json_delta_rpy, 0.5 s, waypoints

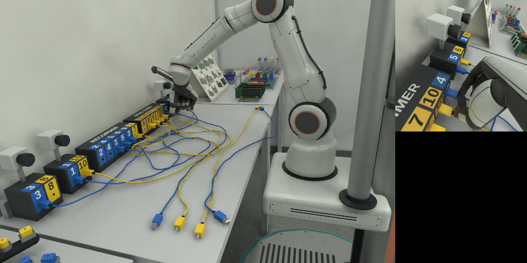R 654 -249 33, 37 5 -93, -1 -100 -6, 0, tips 23 57 154, 26 77 157, 9 62 93, -14 59 83, -31 58 74. Base. Camera 86 891 429, 35 -87 -36, -94 -34 -8

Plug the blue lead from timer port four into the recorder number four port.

{"arm": {"position": {"x": 0.0, "y": 0.4, "z": 0.1}, "rotation": {"roll": 0.0, "pitch": 0.1, "yaw": 0.0}, "grip": 0.06, "thumb": {"thumb_x": 2.0, "thumb_y": -12.0, "thumb_z": 1.0}, "index": {"index_x": -0.6, "index_y": 11.0, "index_z": -0.5}, "middle": {"middle_x": -0.7, "middle_y": -0.4, "middle_z": 12.2}, "ring": {"ring_x": 0.1, "ring_y": -2.1, "ring_z": 11.0}, "little": {"little_x": 0.4, "little_y": -2.2, "little_z": 9.9}}, "base": {"forward": 0.1, "left": 0.2, "turn_left": 0.0}}
